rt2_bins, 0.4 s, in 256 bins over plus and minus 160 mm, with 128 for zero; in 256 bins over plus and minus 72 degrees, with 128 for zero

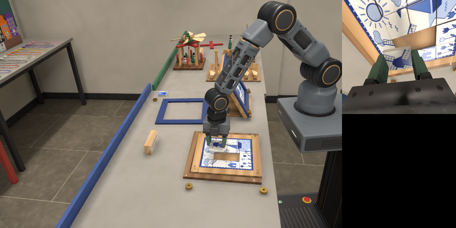R 480 119 83, 1 0 -100, -94 34 -1, 49. Base. Camera 603 1074 775, 4 -87 -50, -100 0 -9

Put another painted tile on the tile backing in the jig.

0 121 133 123 127 128 138 139 128 128 128
